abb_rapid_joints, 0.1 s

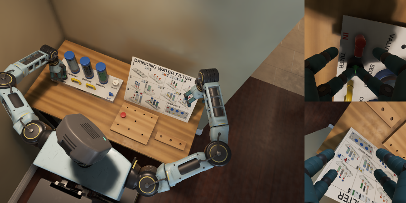R joints 115 53 -104 83 -76 98 80, 520 -314 310, 0 0 -100, -64 77 0, 60, tips 19 -38 131, 19 38 131, -19 38 131, -19 -38 131. L joints 95 68 -119 75 -81 67 16, 482 481 71, 0 0 -100, 98 19 0, 50, tips 18 33 131, 19 -33 131, -19 -8 130, -19 9 131. Torso joints 681. Base. Camera -33 -219 1322, 41 9 -91, 36 -93 8
T_ROB_R: MoveAbsJ [114.8,52.6,-103.6,83.1,-76.3,97.9,79.9], vmax, fine, tool0;
T_ROB_R: g_MoveTo 60.2;
T_ROB_R: Set_thumb [18.6,-38.0,131.0];
T_ROB_R: Set_index [18.6,38.3,131.2];
T_ROB_R: Set_middle [-18.6,38.4,130.8];
T_ROB_R: Set_ring [-18.6,-37.7,131.2];
T_ROB_L: MoveAbsJ [95.2,67.5,-119.3,75.1,-81.1,66.8,16.1], vmax, fine, tool0;
T_ROB_L: g_MoveTo 49.6;
T_ROB_L: Set_thumb [18.4,33.1,131.3];
T_ROB_L: Set_index [18.6,-32.7,131.1];
T_ROB_L: Set_middle [-18.6,-7.8,130.3];
T_ROB_L: Set_ring [-18.6,8.8,131.0];
Set_torso [680.6];
Set_base [0.0,0.0,0.0];

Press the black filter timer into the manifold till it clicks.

T_ROB_R: MoveAbsJ [114.6,51.9,-103.6,82.1,-76.2,97.9,79.7], vmax, fine, tool0;
T_ROB_R: g_MoveTo 59.7;
T_ROB_R: Set_thumb [18.6,-38.2,130.9];
T_ROB_R: Set_index [18.6,38.0,131.2];
T_ROB_R: Set_ring [-18.6,-38.6,131.1];
T_ROB_L: MoveAbsJ [91.9,65.4,-119.6,72.3,-80.0,64.2,15.2], vmax, fine, tool0;
T_ROB_L: g_MoveTo 49.8;
T_ROB_L: Set_thumb [18.4,32.9,131.2];
T_ROB_L: Set_index [18.6,-33.6,131.1];
T_ROB_L: Set_middle [-18.6,-7.8,132.3];
T_ROB_L: Set_ring [-18.6,8.4,131.5];
Set_torso [679.8];
Set_base [-0.1,0.0,0.0];
